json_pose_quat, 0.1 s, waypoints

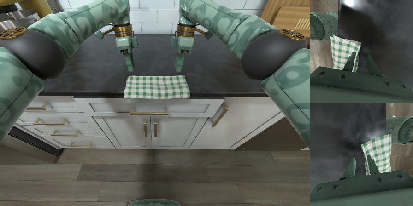R 644 -101 215, -17 8 -98, -99 0 17, 33. L 643 102 216, -17 -9 -98, 99 0 -17, 33. Base. Head 0 50. Camera 194 1 505, 64 0 -77, 0 -100 0
{"right": {"position": [0.644, -0.101, 0.215], "rotation": [0.033, 0.701, -0.707, -0.088], "gripper": 0.033}, "left": {"position": [0.643, 0.102, 0.216], "rotation": [0.028, -0.700, -0.707, 0.094], "gripper": 0.033}, "base": [0.000, 0.000, 0.000], "head": [0.000, 0.873]}

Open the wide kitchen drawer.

{"right": {"position": [0.629, -0.101, 0.245], "rotation": [-0.010, 0.705, -0.708, -0.044], "gripper": 0.044}, "left": {"position": [0.629, 0.101, 0.247], "rotation": [-0.016, -0.705, -0.708, 0.048], "gripper": 0.044}, "base": [-0.001, 0.000, 0.000], "head": [0.000, 0.865]}
